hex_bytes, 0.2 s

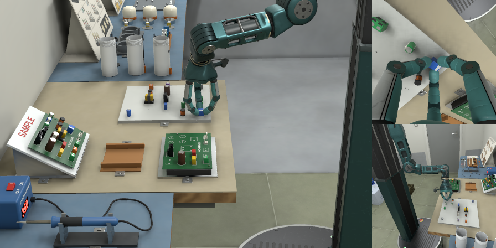R 26 730 1622, 0 100 0, 16 0 -99, 14, tips 0 -14 152, 14 8 153, -13 8 152. Base. Camera 749, -1 43 90, 100 2 0

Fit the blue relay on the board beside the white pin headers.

7FD819745800800800FF68007EB80C81780C8177E780D81A800800800
